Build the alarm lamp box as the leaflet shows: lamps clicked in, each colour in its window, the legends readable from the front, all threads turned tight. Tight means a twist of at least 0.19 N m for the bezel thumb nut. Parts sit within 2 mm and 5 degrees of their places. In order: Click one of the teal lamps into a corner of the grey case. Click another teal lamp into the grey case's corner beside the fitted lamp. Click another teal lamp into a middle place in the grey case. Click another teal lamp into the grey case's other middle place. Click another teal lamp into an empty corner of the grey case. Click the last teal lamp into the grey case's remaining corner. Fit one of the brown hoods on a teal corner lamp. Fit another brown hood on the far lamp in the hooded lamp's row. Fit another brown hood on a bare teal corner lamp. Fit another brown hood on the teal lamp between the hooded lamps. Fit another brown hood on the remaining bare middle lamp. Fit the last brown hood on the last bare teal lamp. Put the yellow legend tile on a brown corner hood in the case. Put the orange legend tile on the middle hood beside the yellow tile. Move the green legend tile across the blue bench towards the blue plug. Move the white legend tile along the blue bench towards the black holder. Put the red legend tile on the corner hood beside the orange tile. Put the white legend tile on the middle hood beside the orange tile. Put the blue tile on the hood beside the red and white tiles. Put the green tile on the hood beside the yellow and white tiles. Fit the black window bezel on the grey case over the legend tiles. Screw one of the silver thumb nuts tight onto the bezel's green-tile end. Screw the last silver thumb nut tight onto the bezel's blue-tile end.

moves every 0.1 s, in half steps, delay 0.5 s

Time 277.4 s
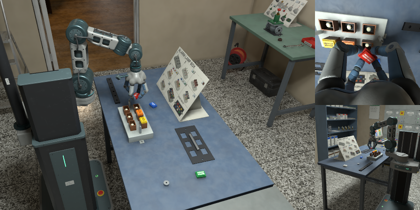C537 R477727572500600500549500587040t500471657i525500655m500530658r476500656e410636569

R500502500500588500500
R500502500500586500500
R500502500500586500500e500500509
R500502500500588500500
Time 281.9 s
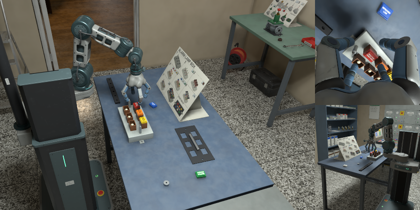C537 R476733583500600500545500411098t500441657i557500657m500558658r443500657e412637584

R494490607503462501500
R495496609502460499500
R494504607500460500500
R496510606500462500500
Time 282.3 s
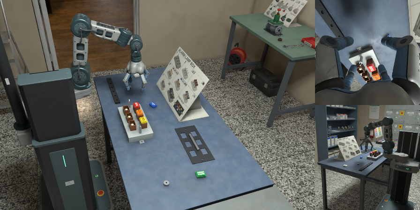C537 R475726605500600499569499427099t500441657i559500657m500559658r441500657e409637590

R498518606502462499500
R495524605502460499500
R494532603502460499500
R495538600502462499500
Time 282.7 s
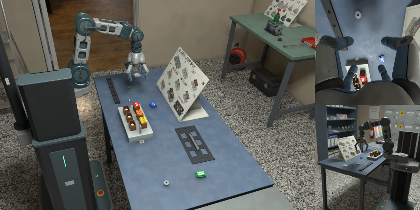C537 R474725628499600499587500450099t500441657i559500657m500559658r441500657e412638599

R496546597502462499500
R497552595502462499500
R497558590502462499500
R495562587502460499500
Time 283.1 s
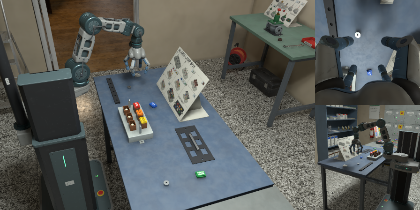C537 R473730650499600499597500477099t500441657i559500657m500559658r441500657e418642610

R496560575502460499500
R498552561502462499500
R500540542502462499500
R500526527502462499500
